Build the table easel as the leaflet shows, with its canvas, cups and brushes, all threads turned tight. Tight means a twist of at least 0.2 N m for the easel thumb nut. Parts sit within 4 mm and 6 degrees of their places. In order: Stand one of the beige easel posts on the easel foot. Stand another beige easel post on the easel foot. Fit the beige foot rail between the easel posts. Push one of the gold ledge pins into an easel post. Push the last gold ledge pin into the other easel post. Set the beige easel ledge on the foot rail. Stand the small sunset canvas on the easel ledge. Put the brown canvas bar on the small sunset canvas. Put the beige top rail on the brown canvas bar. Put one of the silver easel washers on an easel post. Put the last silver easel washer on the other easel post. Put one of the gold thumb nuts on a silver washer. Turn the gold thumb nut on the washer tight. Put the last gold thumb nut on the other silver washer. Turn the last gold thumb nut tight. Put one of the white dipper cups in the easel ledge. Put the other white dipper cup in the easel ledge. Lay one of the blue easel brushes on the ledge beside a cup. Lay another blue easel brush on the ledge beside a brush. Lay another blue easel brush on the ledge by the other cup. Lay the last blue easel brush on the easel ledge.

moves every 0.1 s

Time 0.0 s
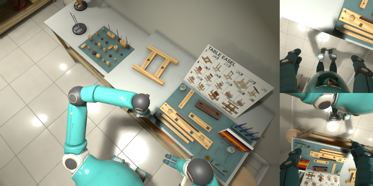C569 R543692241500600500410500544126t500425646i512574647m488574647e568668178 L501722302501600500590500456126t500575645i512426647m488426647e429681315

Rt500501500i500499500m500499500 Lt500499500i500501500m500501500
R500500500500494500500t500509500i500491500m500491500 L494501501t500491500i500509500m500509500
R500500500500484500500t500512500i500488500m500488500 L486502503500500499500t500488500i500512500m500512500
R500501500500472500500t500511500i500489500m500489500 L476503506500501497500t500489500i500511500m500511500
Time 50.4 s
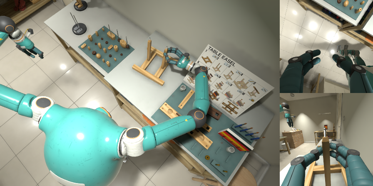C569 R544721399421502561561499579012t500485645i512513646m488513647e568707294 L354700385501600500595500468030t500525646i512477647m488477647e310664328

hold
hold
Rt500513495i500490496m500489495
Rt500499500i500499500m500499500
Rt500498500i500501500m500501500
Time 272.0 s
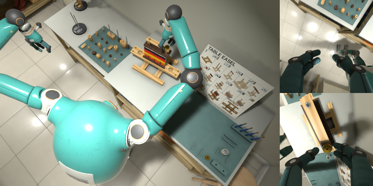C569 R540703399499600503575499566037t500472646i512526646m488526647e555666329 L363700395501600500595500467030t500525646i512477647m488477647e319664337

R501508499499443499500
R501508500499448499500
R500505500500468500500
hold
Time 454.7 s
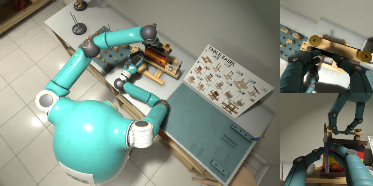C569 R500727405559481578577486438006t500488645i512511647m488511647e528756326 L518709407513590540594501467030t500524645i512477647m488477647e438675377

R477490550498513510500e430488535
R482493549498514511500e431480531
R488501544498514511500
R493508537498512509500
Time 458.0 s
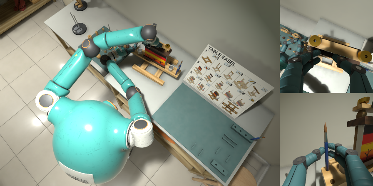C569 R493740433582498557557497418005t500489645i512511647m488511646e488744341 L518709407514590540594501467030t500524645i512477647m488477647e438675377

hold
hold
R500500501
hold
hold
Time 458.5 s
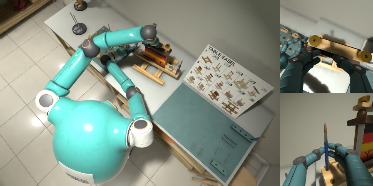C569 R493740433582498557557497418005t500488645i512511647m488511646e488744341 L518709407514590540594501467030t500524645i512477647m488477647e438675377

Rt500507497i500494498m500494498
Rt500503499i500498499m500498499
Rt500499500i500501500m500501500
Rt500498500i500502500m500502500
Rt500497500i500503500m500503500
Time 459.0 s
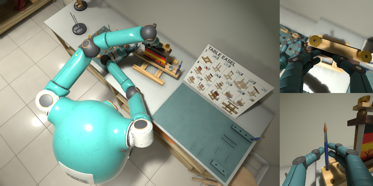C569 R493740433582499557557497418008t500487645i512512647m488512647e488744341 L518709407514590540594501467030t500524645i512477647m488477647e438675377

Rt500496500i500504500m500504500
Rt500495500i500505500m500505500
hold
Ri500503500
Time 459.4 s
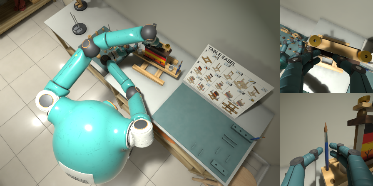C569 R493740433582498557557497418016t500483645i512516647m488516647e488744341 L518709407514590540594501467030t500524645i512477647m488477647e438675377

hold
Rm500501500
hold
hold
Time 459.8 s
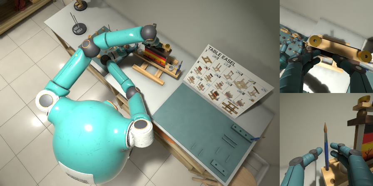C569 R493740433582498557557497418020t500481645i512518647m488518647e488744341 L518709407514590540594501467030t500524645i512477647m488477647e438675377

R499500499t500499500i500501500m500501500
R492500494t500498500i500502500m500502500e499501500
R484501488500500499500e497503497
R481501485497498493500 Lt500502501
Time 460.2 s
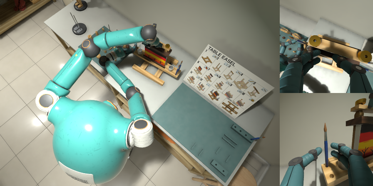C569 R489741431582498557557496418022t500480645i512519647m488519647e488745340 L518709407514590540594501467030t500524645i512477647m488477647e438675377

R483500485493495484500
R489499489489493474500
R495498492486492467500e531513493 Lt500501500
R499496493485491464500e543511494
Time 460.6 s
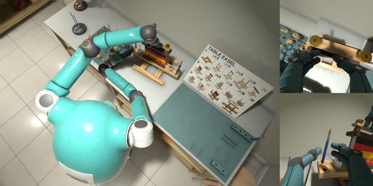C569 R484740426575484565558470425023t500479645i512520647m488520647e495751337 L518709407514590540594501467030t500524646i512477647m488477647e438675377

R502494491485491464500e551509493
R509492485484491464500e560505489
R516490479484491465500e569499485
R527490470487493471500e572495478
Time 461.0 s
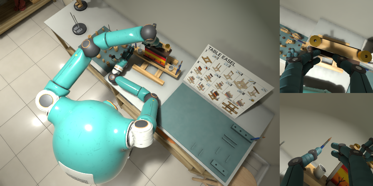C569 R485736421550468580540426445023t500479645i512520647m488520647e520753332 L518709407514590540594500467030t500524646i512477647m488477647e438675377

R535492463490495479500e569493472
R539493460494497487500e561491467
R541496461497499494500e551492465
R541498462e543492463
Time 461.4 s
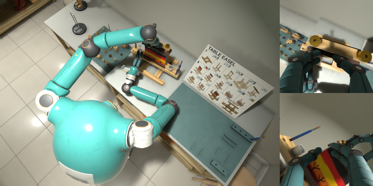C569 R502733403534468588520411460023t500479645i512520647m488520647e547749319 L518709407514590540594501467030t500524645i512477647m488477647e438675377

R541499462501501502500e538491461
R541499462501501504500e535489460
R541500462502501505500e533487459
R541501463502501506500e530484458
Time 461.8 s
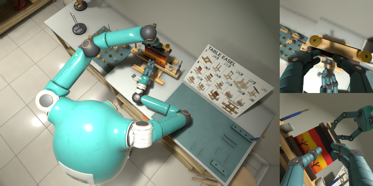C569 R519732386536469588524412459023t500479645i512520647m488520647e563744301 L518709407514590540594500467030t500524645i512477647m488477647e438675377

R541502463502502507500e527481457
R541503463503502507500e523477457
R541503463503502507500e521473458
R541503464503502508500e518470459
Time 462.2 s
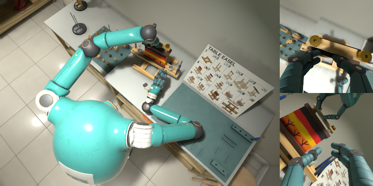C569 R534733372540469586531416456023t500479645i512520647m488520647e574734282 L518709407514590540594501467030t500524646i512477647m488477647e438675377

R540504464503503509500e515467462
R541504463504503509500e512463465 Lt500501500
R541505463504502509500
R541506464503502509500
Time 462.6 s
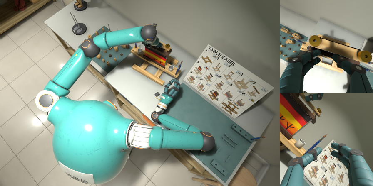C569 R554734354547471584541423451023t500479645i512520647m488520647e580717266 L518709407514590540594500467030t500524645i512477647m488477647e438675377

R540505464503503510500
R540506464504503510500
R541506464504503510500
R541506463504503510500
